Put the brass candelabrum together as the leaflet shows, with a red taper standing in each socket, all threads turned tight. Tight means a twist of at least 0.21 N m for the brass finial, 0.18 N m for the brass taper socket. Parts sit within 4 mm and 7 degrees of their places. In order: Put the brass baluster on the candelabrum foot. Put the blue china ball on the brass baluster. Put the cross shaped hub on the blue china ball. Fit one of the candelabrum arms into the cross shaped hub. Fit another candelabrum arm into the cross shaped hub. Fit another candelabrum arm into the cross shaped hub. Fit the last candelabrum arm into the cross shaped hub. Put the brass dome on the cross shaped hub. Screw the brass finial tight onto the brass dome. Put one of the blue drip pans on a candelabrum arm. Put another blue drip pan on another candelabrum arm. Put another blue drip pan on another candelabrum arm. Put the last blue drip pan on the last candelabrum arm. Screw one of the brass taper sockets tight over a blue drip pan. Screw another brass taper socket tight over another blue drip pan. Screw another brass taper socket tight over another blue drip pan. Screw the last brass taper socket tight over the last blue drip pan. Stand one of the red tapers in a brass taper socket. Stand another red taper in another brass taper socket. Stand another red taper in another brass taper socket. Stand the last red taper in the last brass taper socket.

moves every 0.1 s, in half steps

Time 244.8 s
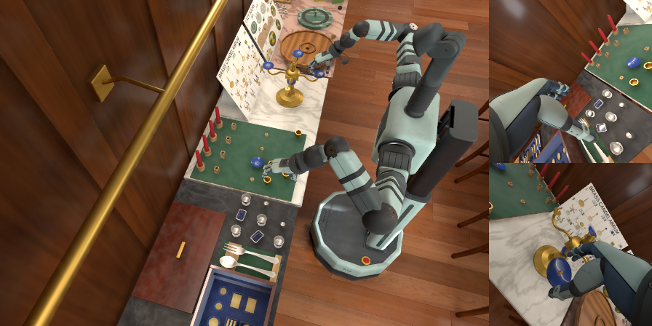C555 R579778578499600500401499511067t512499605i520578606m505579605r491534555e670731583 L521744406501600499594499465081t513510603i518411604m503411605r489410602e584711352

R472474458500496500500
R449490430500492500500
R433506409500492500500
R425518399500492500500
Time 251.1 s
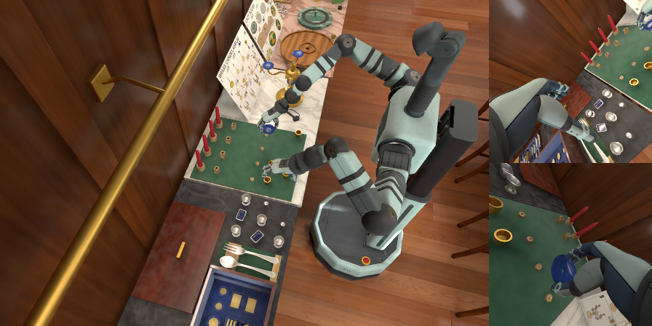C555 R517796504497600499403497477052t513507605i520571605m505571605r491534552e593716544 L521744406501600499594499465081t513510603i518411604m503411605r489410602e584711352

R553438606e573466579
R553442608
R553444610500500498500
R555448610
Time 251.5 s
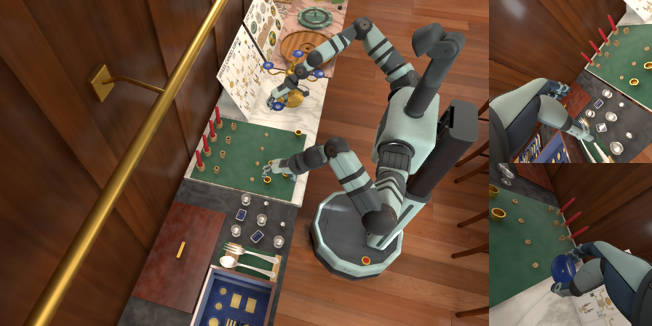C555 R528783528497600499403497477052t513507605i520571605m505571605r491534552e610708561 L521744406501600499594499465081t513510603i518411604m503411605r489410602e585712352

R555452610
R553460608
R549472600e566506539
R537490574e544512528
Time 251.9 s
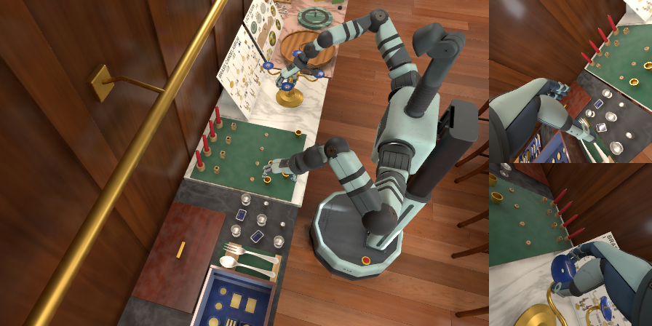C555 R538776551497600499403497477052t513507605i520571605m505571605r491534552e628707572 L521744406501600499594499465081t513510603i518411604m503411605r489410602e585712352

R522506544e522512516
R510508518
hold
hold
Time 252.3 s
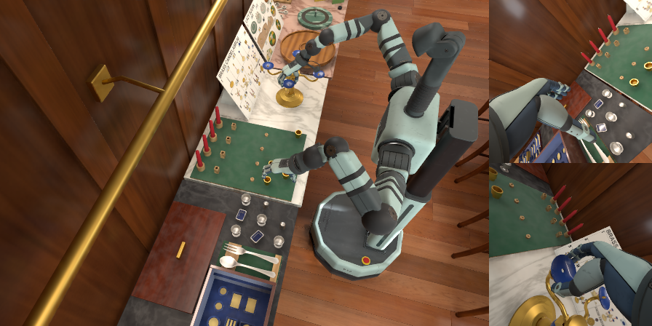C555 R540777555498600499403498477052t513507605i520571605m505571605r491534552e631709574 L521744406501600499594499465081t513510603i518411604m503411605r489410602e584711352

R502498500
hold
hold
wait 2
R502498498
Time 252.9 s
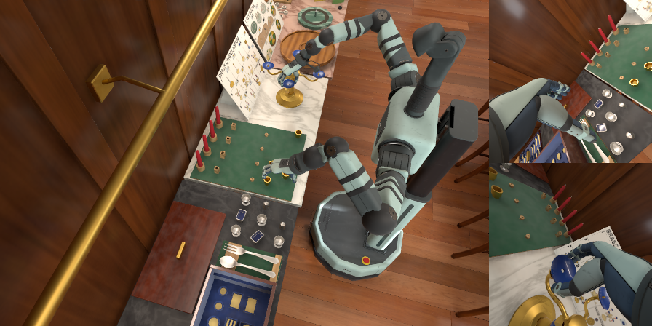C555 R540777555498600499403498477052t513507605i520571605m505571605r491534552e631709574 L521744406501600499594499465081t513510603i518411604m503411605r489410602e584711352

hold
R502498498
hold
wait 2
R504504500
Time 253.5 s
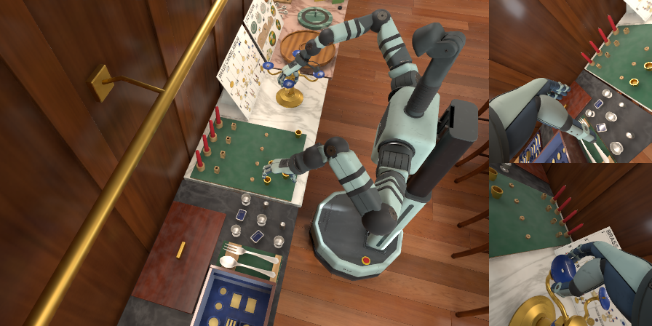C555 R540777554498600499403498477052t513507605i520571605m505571605r491534552e631708574 L521744406501600499594499465081t513510603i518411604m503411605r489410602e584711352

R504510500502500498500
R502512502
R502512500
R502512500
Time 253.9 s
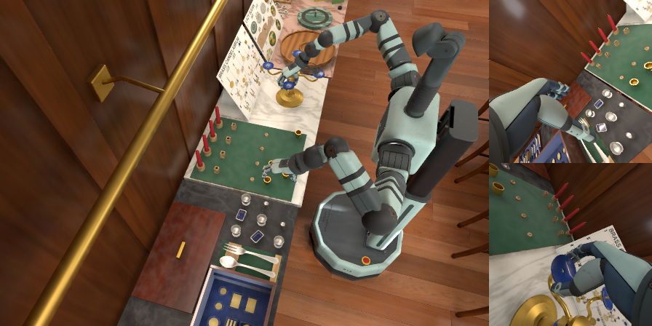C555 R540780554499600500403499477052t513507605i520571605m505571605r491534552e630709574 L521744406501600499594499465081t513510603i518411604m503411605r489410602e584711352

R502510500
R502510500
R502510500
hold
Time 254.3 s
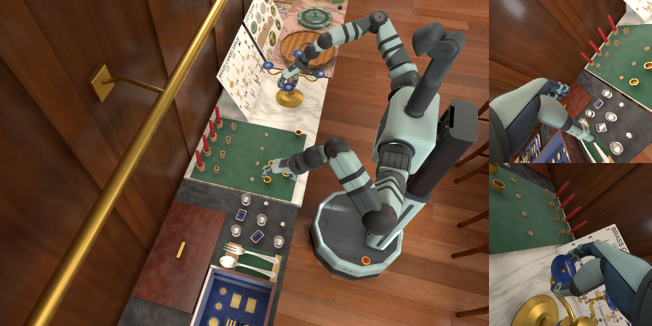C555 R540783555499600500403499477052t513507605i520571605m505571605r491534552e629710574 L521744406501600499594499465081t513510603i518411604m503411605r489410602e584711352

hold
R504498500
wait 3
Rt500502500i500499500m500499500
Rt500499500i500499500m500499500
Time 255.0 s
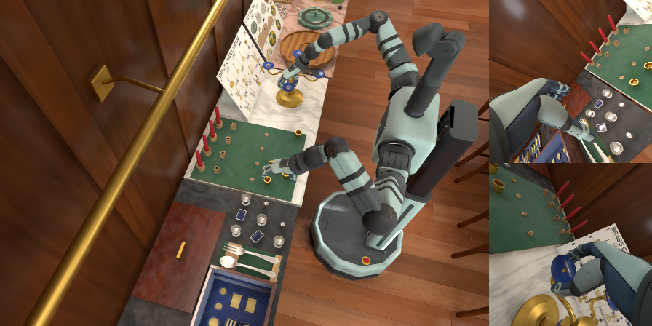C555 R540783555499600500403499477052t513507605i520571605m505572605r491534552e630710574 L521744406501600499594499465081t513510603i518411604m503411605r489410602e585711352

Ri500501500m500501500
Rt500499500
Rt500499500i500502500m500502500
Ri500502500m500502500
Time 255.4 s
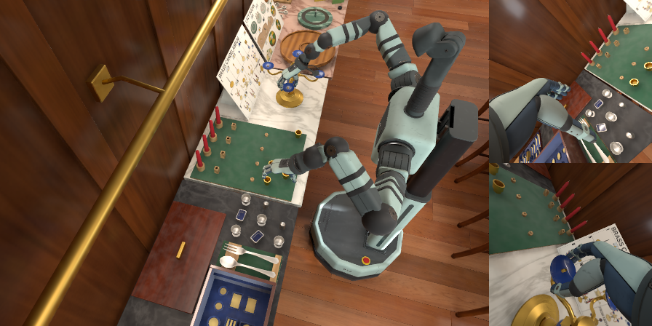C555 R540783555499600500403499477055t512505604i520573605m505573605r491534552e630710574 L521744406501600499594499465081t513510603i518411604m503411605r489410602e585711352

Rt500495500i500505500m500505500
Rt500495500i500506500m500506500r500500502
hold
Rt500498500r500500502
Rr500500502
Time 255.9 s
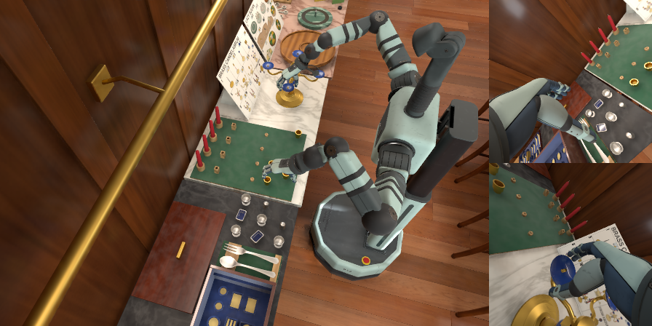C555 R540782555499600500403499477067t512500605i520579605m505579605r491534555e630710574 L521744406501600499594499465081t513510603i518411604m503411605r489410602e584711352

hold
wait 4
R502496500
R502490500
R502482500
